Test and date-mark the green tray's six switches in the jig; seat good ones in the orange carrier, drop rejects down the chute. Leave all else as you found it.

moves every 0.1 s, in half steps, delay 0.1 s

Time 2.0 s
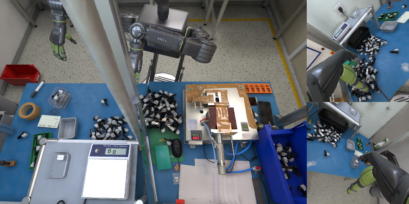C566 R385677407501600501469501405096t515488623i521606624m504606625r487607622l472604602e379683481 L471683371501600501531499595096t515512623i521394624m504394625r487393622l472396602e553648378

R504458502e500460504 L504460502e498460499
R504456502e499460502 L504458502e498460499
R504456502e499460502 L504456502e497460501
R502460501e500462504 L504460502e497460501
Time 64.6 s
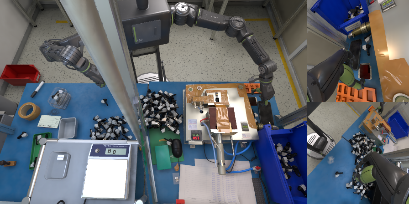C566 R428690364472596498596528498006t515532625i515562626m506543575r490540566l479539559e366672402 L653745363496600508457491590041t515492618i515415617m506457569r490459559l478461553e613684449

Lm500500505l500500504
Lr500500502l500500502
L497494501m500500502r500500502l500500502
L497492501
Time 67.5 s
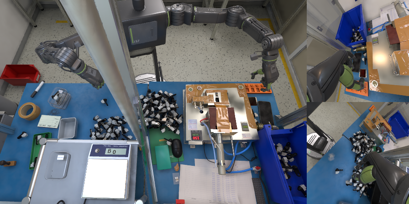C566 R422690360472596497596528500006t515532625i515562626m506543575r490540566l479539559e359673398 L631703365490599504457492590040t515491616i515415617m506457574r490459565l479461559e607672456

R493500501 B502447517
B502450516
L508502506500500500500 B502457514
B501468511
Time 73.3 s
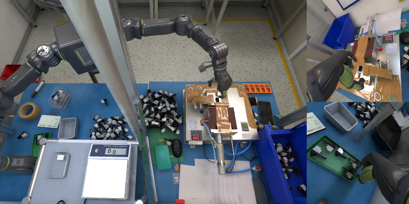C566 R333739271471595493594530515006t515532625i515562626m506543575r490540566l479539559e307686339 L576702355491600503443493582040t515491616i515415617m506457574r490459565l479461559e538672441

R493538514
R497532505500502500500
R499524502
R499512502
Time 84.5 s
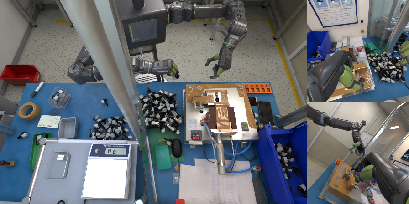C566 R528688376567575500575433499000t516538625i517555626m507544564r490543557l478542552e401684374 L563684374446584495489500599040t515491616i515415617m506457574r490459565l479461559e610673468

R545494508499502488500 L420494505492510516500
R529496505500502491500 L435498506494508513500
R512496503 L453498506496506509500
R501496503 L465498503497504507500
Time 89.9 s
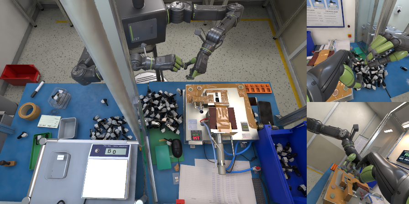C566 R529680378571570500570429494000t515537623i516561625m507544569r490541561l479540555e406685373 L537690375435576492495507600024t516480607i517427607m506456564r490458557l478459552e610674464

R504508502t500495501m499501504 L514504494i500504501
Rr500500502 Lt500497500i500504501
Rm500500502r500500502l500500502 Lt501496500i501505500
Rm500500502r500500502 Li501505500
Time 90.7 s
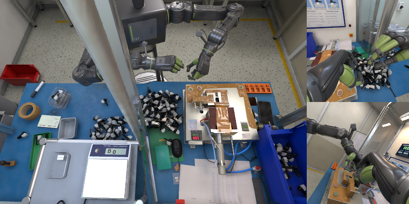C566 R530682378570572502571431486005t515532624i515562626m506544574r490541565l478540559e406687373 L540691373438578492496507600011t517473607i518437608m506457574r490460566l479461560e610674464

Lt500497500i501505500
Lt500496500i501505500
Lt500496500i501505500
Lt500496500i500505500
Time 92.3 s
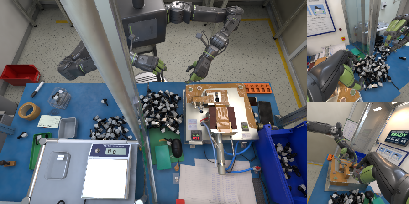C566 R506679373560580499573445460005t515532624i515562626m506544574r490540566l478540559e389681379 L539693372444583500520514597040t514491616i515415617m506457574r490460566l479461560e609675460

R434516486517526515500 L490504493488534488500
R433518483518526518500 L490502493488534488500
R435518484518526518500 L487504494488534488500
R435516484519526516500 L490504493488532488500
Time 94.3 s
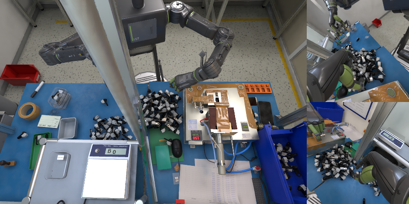C566 R458694361528595512538500407005t515532624i515562626m506544574r490540566l478540559e365674398 L530706364493600501600507498040t515491617i515415617m506457574r490460566l479461560e591679423

R501498503 L493522497488534488500
L492522498488532488500e478498476
L493522497490532488500e479496479
L493520497489530490500e480500481
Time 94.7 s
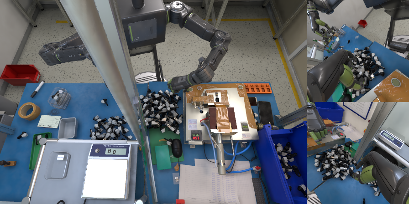C566 R458694361528595511538500408005t515532624i515562626m506544574r490540566l478540559e365674398 L529711362502600493596496473040t515491617i515415617m506457574r490460566l479461560e586679418

L494518499491524491500e485502486
L496512500495518493500e487500489
L497506501495514496500
L499504502497508496500
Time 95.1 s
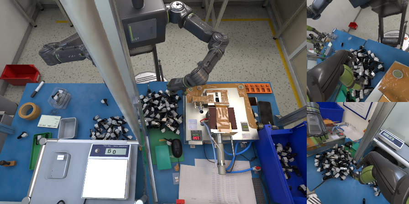C566 R458694361528595511538500407005t515532624i515562626m506544574r490540566l478540559e365674398 L528715361506599486589489456040t515491617i515415617m506457574r490460566l479461560e583679415

hold
hold
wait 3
R505498504 L505498503
hold
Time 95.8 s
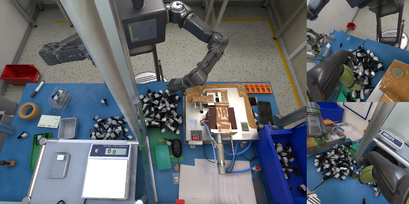C566 R458694361528595511538500407005t515532624i515562626m506544574r490540566l478540559e365674397 L528715361507599486589488455040t515491617i515415617m506457574r490460566l479461560e583679415

hold
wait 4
Lt501501501i500499501
Lt501505504i500494505
Lt501512507i500486507
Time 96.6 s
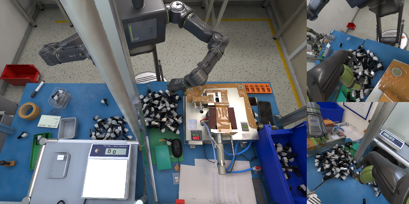C566 R459694361528595511538500407005t515532624i515562626m506544574r490540566l478540559e366674397 L528715361507599486589488455041t515492617i515415618m506457574r490460566l479461560e583679415

Lt496517506i500483505
Lt498515502i501486501
Lt501509500
Lt502504499
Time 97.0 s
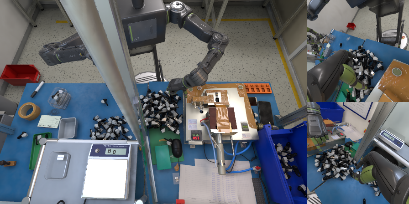C566 R459694361528595511538500407005t515532624i515562626m506544574r490540566l478540559e366674397 L528715361507599486589488455068t513509623i515395624m506457574r490460566l479461560e583679415

hold
hold
hold
Rt499494501i499507501
Rt499480502i499517502
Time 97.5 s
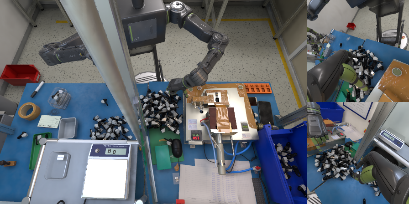C566 R459694361528595511538500407005t515532624i515562626m506544574r490540566l478540559e366674397 L528715361507599486589488455072t515512623i515394624m506457574r490460566l479461560e583679415

Rt500470501i498529501
Rt501463498i500530499
Rt501473497i500522498
Ri501514497
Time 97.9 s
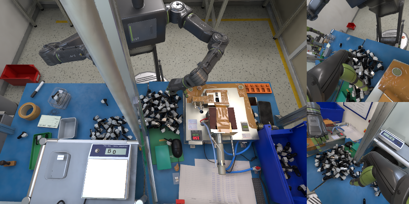C566 R459694361528595511538500407047t515504626i514589627m506544574r490540566l478540559e366674397 L528715361507599486589488455072t515512623i515394624m506457574r490460566l479461560e583679415

Rt500494498i501509497
Ri501506498
Rt500501501i501502500 Lt501497501i500502501
Rt500515501i500484499 Lt500485502i499518502
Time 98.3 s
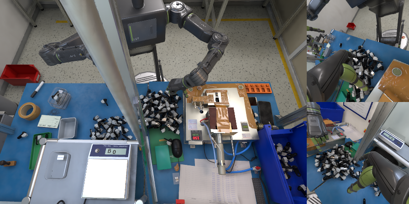C566 R459694361528595511538500407070t515488623i515604624m506544574r490540566l478540559e366674397 L528715361507599486589488455072t515512623i515394624m506457574r490460566l479461560e583679415

Rt500517499i500482497
Rt500513499i500486495
Rt500506495i500495494 Lt500495500i500509499
Rt500504493 Li500510500
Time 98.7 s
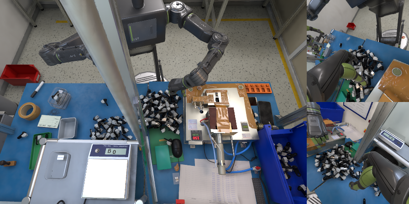C566 R459694361528595511538500407046t515504623i515587621m506544574r490540566l478540559e366674397 L528715361507599486589488455049t515498626i515412626m506457574r490460566l479461560e583679415

Rt500504500i500497500m500500499r500500499 Lt500499498i500511500
Rt500500501i500500499m500499500r500499500 Lt500493499i500512500
Rt500501498i500499500 Lt500490500i500512500
Rt498501496i500501499m500500501r500500501 Lt500489500i501513500
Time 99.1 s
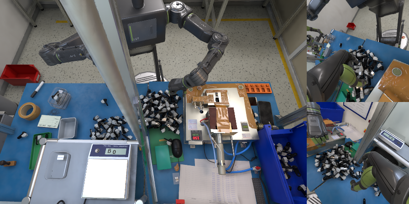C566 R459694361528595511538500407041t516508621i515584619m506544574r490540565l478540559e366674397 L528715361507599486589488455039t515494625i515424626m506457574r490460566l479461560e583679415

Rt499501496 Lt500489500i501511500
Lt500490500i500506500
Lt500490500i500503500
Lt500489500
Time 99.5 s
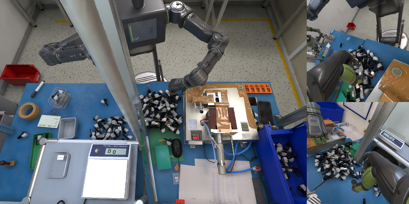C566 R459694361528595511538500407040t515509617i515585618m506544575r490540566l478540559e366674397 L528715361507599486589488455017t515479625i515437626m506457574r490460566l479461560e583679415

Lt500499499i500503499
Lt501495499i501507498m500500498r500500498l500500498
Lt500499500i500501500m500500501r501500500l500501500
Lt500493499i500503499m500500499r500500499l500500499
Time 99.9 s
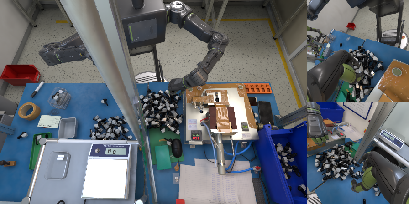C566 R459694361528595511538500407040t515509617i515585618m506544575r490540566l478540559e366674397 L528715361507599486589488455010t515474624i516440625m506457574r490460566l479461560e583679415

Lt500493499i500503499m500500497r500500497l500500497
Lt500497500i500497500m500500501r499500501l500500501
Lt500499500i500499500m500500501r500500501l500500501
Lt500497499i500502499m500500499r500499499l500500499
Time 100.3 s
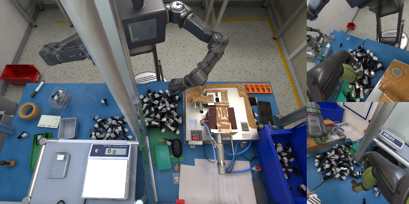C566 R459694361528595511538500407040t515509617i515585618m506544575r490540566l478540559e366674397 L528715361507599486589488455002t515467623i516443624m506457572r490460564l479461557e583679415

Lt500499500i500500501m500500501r500500501l501500500
Lt500496499i500503499m500500498r500500499l501500499
Lm500500497r500500497l501499498
Lt499503501i499496501m500500501r500500501l500500501
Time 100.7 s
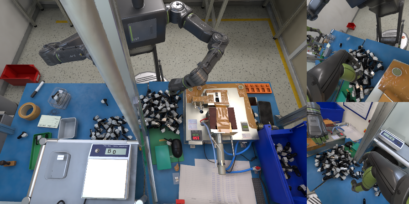C566 R459694361528595511538500407040t515509617i515585618m506544575r490540566l478540559e366674397 L528715361507599486589488455000t515465623i516443624m506457573r490460565l479461558e583679415

Lt500504502m500500502
Lr500500502l500500502
Lm500500501r500500501l500500501
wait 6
L501506503
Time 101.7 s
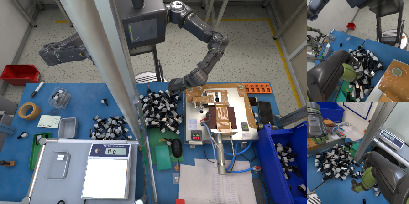C566 R459694361528595511538500407040t515509617i515585618m506544575r490540566l478540559e366674397 L528715361507599486589488455005t515468625i515439626m506457574r490460566l479461559e583679415

L501516503
L500524504
L500526504
L501524503
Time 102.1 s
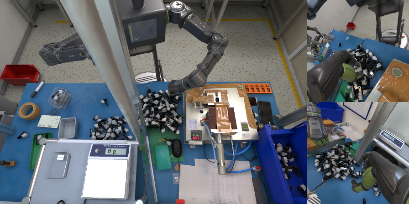C566 R459694361528595511538500407040t515509617i515585618m506544575r490540566l478540559e366674397 L528719361507599486589488455005t515468625i515439626m506457574r490460566l479461559e583681415

L501524503
L498524504
L499524502
L501526503
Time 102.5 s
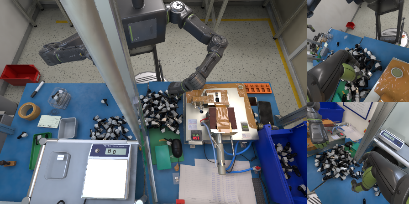C566 R459694361528595511538500407040t515509617i515585618m506544575r490540566l478540559e366674397 L528725361507599486589488455005t515468625i515439626m506457574r490460566l479461559e583684416

L501526503
L500522504
L498520504
L499514502
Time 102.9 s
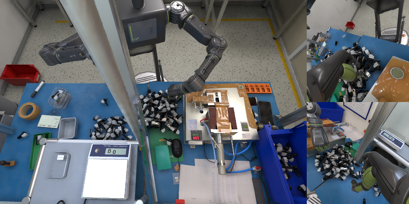C566 R459694361528595511538500407040t515509617i515585618m506544575r490540566l478540559e366674397 L528731361507599486589488455005t515468625i515439626m506457574r490460566l479461559e583687416

hold
L501500503
hold
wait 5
L505512507498500495500e504494502
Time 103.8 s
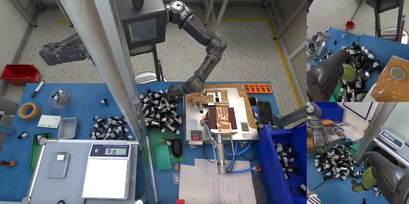C566 R459694361528595511538500407040t515509617i515585618m506544575r490540566l478540559e366674397 L528732361507599486589488455005t515468625i515439626m506457574r490460566l479461559e583688416

L509526513499498488500
L510532516499496484500
L509534513499496484500
L510538512497498488500
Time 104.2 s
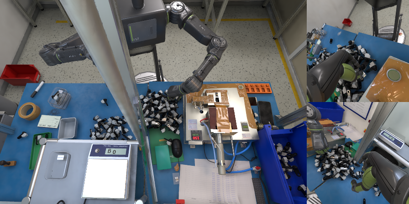C566 R459694361528595511538500407040t515509617i515585618m506544575r490540566l478540559e366674397 L529737363514598486588481457005t515468625i515439626m506457574r490460566l479461559e584688417

L507536508497498492500
L506532505
L505530503501500498500
L504524500i500497501
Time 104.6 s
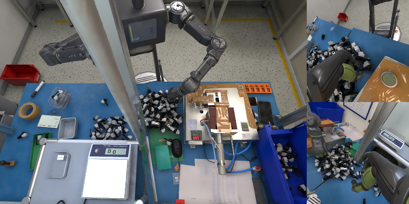C566 R459694361528595511538500407040t515509617i515585618m506544575r490540566l478540559e366674397 L531745364521596485587474458004t515468625i516441625m506457574r490460566l479461559e585690418

L501520498i499495501
L500514500i499495501
L502514501i499494501
Li499493501r500500501
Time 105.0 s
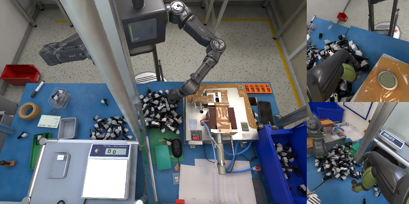C566 R459694361528595511538500408040t515509617i515585618m506544575r490540566l478540559e366674397 L532749364521597485587474458004t515468625i516442625m506457574r490460565l479461559e584692418

R503498499 L504512500i499492501r500500502
R503498499 Lm500500501
Li498491502
L503510499503502499500i498490502
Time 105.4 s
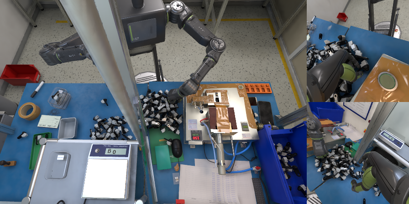C566 R459693361528595511538500408040t515509617i515585618m506544575r490540566l478540559e366674397 L532749364521597484587474458004t515468625i516442624m506457574r490460565l479461559e584693418

L503500499507512503500i498490502r500500503
L504492497512522508500i498490502m499500501
L504490495514526509500
L502494496515528510500
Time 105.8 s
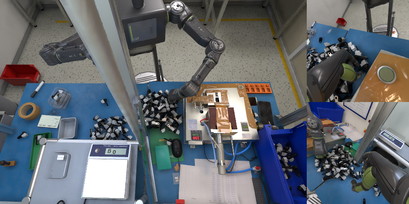C566 R459694361528595512538500407040t515509617i515585618m506544575r490540566l478540559e366674397 L532749364516598487583479449008t515468625i515434626m506456575r490460567l479461560e583693417

L503498499514528509500i500502500r499500500
L503502499513524506500i501505499r500500499
L502506501507514503500i501506499e480496486
L502510501r500500499
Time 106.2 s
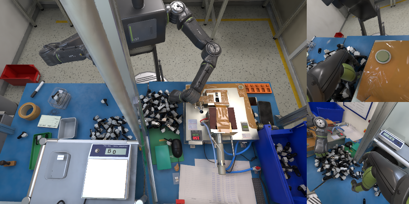C566 R459693361528595511538500407040t515509617i515585618m506544575r490540566l478540559e366674397 L532748363508600495572491431007t515468625i515435626m506457575r490460567l479461560e576693411

L504510502m501500500
L504512502
hold
hold
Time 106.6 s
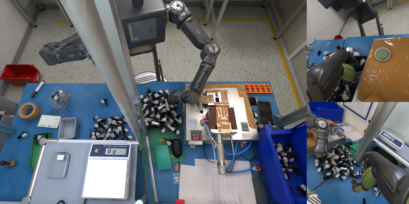C566 R459693361528595511538500407040t515509617i515585618m506544575r490540566l478540559e366674397 L531749364507600495571492430006t515468625i516438626m506457573r490460565l479461559e576693411

L502502501r500500502
L501496503m499500502
L501494503
hold
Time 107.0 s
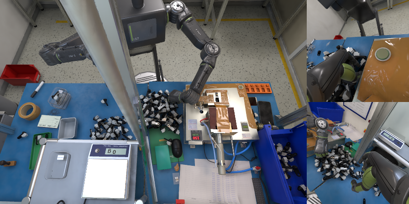C566 R459694361528595512538500407040t515509617i515585618m506544575r490540566l478540559e366674397 L531749363507600495571491430006t515468625i516438626m506457574r490460566l479461560e576693411

hold
hold
hold
L501498503497500501500m500500499
